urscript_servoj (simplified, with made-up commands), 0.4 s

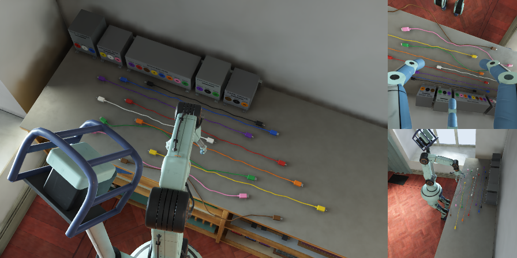R joints -13 -5 114 1 59 -64, 367 92 1140, 7 6 -100, 23 97 8, 117, tips 0 -67 146, 57 33 147, -57 33 147. Torso joints 286. Base. Camera -193 -153 2512, 40 16 -90, 37 -93 0
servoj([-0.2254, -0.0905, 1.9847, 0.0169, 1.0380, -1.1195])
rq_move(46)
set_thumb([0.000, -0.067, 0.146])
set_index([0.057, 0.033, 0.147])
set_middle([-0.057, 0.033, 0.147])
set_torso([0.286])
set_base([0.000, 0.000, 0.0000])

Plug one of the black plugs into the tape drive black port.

servoj([-0.2529, -0.0448, 2.0286, 0.0715, 0.8309, -0.8410])
rq_move(101)
set_thumb([0.000, -0.056, 0.147])
set_index([0.041, 0.023, 0.147])
set_middle([-0.041, 0.023, 0.147])
